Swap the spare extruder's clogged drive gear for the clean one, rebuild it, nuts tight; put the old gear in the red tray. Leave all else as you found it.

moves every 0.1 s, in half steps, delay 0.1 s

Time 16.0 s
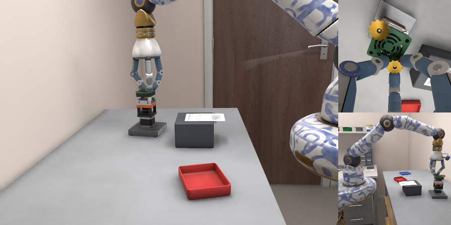C515 R480542485500600500593500463020t500482647i516508646m484509647e557463465

R502500501500516500500i501501500m499501500
R500500500500534500500t500499499i501501499m499501499
R500500500500556500500t500498499i502502499m498502499
R500500500499578498500t500495500i504503500m496503500
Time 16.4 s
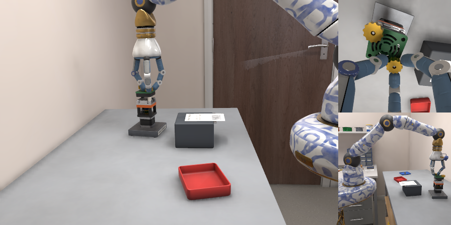C515 R480542486499600500581500441024t500480646i517509646m482510646e557463464

R500500500499596498500
R499500498501608498500t500497500
R500498500502614499500
R500498500502618499500
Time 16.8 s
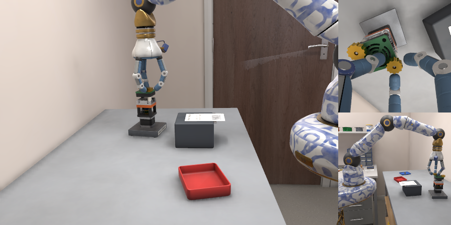C515 R480542486500600500517500401032t500476647i521512646m479512647e556463460

R500500500499618498500
R500500500499618498500
R500500500501618498500
R500500500502620499500
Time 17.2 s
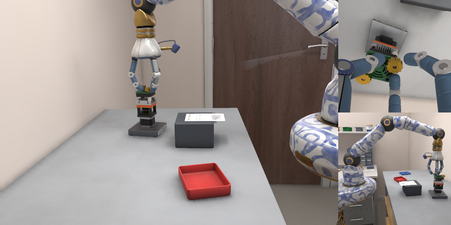C515 R481542486500600500435500424033t500475646i521512646m479512647e554463456

R500500500502620499500
R500498500500618500500
R500500500500618500500e488506474
R500500500500620500500
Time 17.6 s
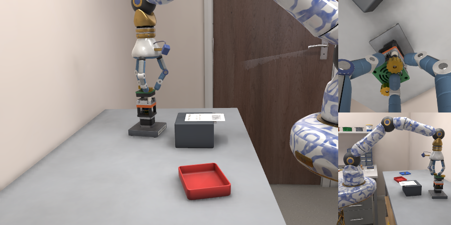C515 R481542486500600500400500502033t500475646i521512646m479512647e552464451

R499500498499620498500
R500500500499618498500
R498500501502618499500
R500500500502618499500
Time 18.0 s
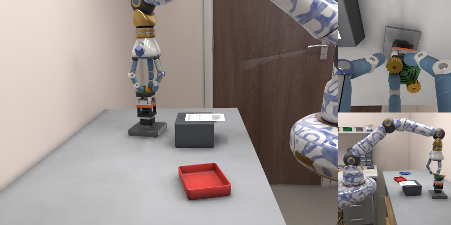C515 R480542486500600500430500571033t500475646i521512646m479512647e550465448

R500500500500618500500
R500500500500618500500
R500498500502620499500
R500500500502620499500
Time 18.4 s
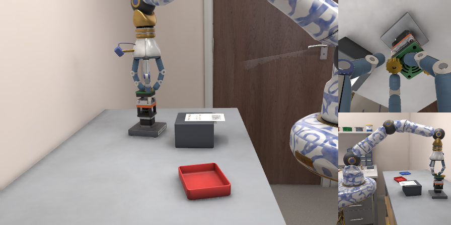C515 R480542486500600500521500598033t500475646i521512646m479512647e548467443

R500500500500618500500
R500500500500618500500e487518477
R500500500500620500500
R499500498502620499500
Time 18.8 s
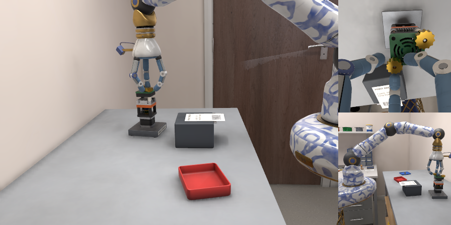C515 R480542485499600500589501546033t500475646i521512646m479512647e546471438

R500500500501616498500
R500500500500608500500
R500500500500596500500
R500498500500572500500
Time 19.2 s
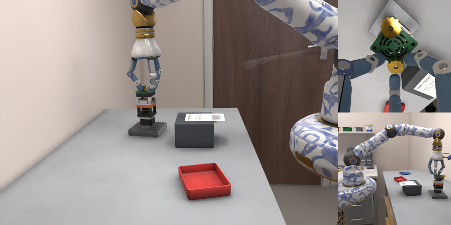C515 R480542486500600500595500468033t500475646i521512646m479512647e544474435

R500500500500548500500
R500500500500526500500
hold
hold
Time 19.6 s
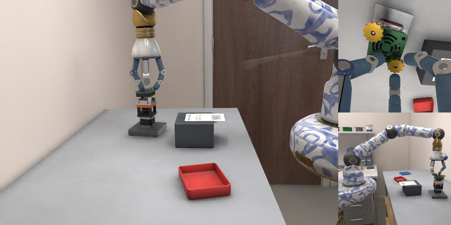C515 R480542485500600500585500447033t500475646i521512646m479512647e543474434

R501500502
hold
hold
Rt500505500i496498500m504497500
hold
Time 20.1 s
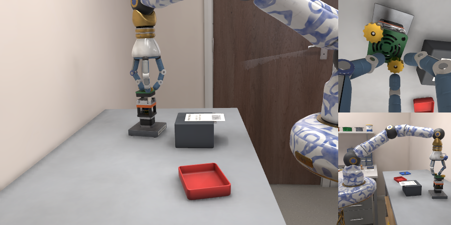C515 R480542486500600500585500447032t500476646i521512646m479512647e543474434

R500500500500498500500t500505500m504497500
Rt500505500i496498500m505497500
Rt500505500i501500500
R500500500500496500500t500502500i501500500m501500500
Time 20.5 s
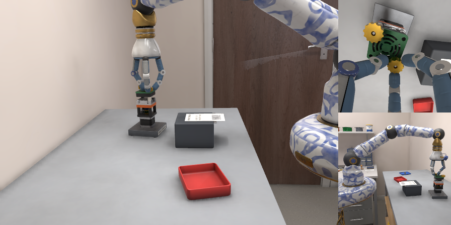C515 R480542486500600500586500448022t500482647i517510647m484509647e543474434

R500500500500488500500t500503498i494497497m506497497
R502500499500476500500t500507496i489494495m510494494
R502500499500458500500i489494495
R500498500500442500500
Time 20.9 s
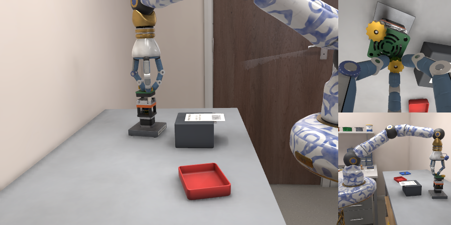C515 R480542485500600500592500460020t500483646i516510646m485508646e544474435

R500498500500422500500i491494496m510497496e502494508
R500498500500406500500i492493496
R500498500500394500500t500507496i491492495m512496494
R500498500498388501500t500508496i489491494m513495493
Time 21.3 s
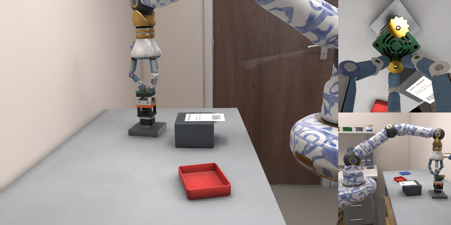C515 R480542485500600500598500520020t500483646i516510646m484508646e545471437

R500498500498384501500t500509496i488491494m515494493
R501498502498382501500
R501498502501382502500
R498498501501382502500
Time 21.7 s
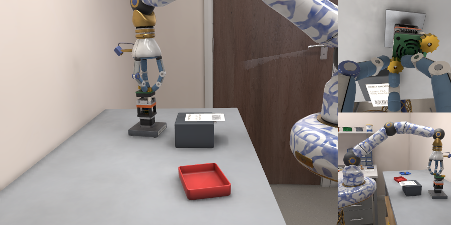C515 R481542485500600500549500587019t500483646i515510646m484508646e547468441

R498498501498382501500
R498498501498384501500
R498498501498384501500
R498498501500382500500t500510495m516496492e506494515
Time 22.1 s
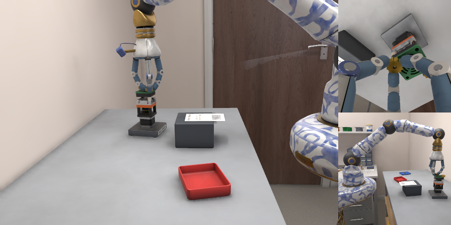C515 R481542485500600500466500594019t500483646i515509646m484507646e550466446

R498498501500382500500
R498498501498382501500
R498498499498382501500
R499498498499384502500
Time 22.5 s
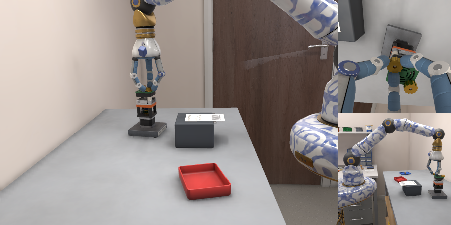C515 R480542486500600500406500534019t500482646i516509646m485507646e551465450

R499498498498384501500t500511495i489492494m514496494
R499498498498382501500
R499498498498382501500
R499498498498382501500
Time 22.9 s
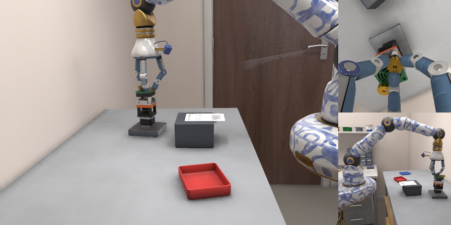C515 R480542486500600500413500450019t500483646i516509646m485508646e553463455

R499498498501384502500
R501498498501384502500
R502498499498382501500
R502498499498382501500
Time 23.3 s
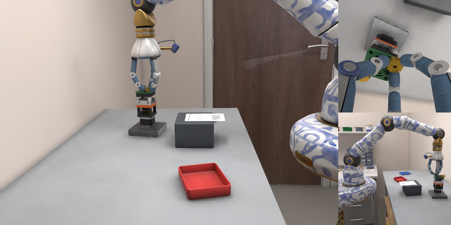C515 R480542486500600500482500402019t500483646i516508646m485508646e555463459

R502498499498382501500e506500513
R502498499501386502500
R502498499501394502500
R502498499500406500500
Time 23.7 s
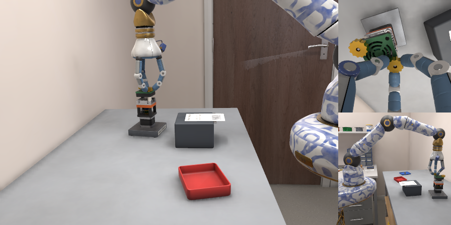C515 R480542485500600500562500422019t500483646i517509646m485508646e556463463

R501498502500428500500
R502498501498450501500
R502498501498474501500i487492493m514495493
R501498502500492500500
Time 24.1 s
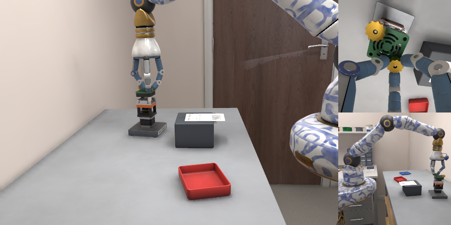C515 R480542485500600500590500457019t500483646i516509646m485508646e557463465

hold
hold
Rt500505498i494496497m507497497
R502498501500502500500t500499500i500499500m501500500
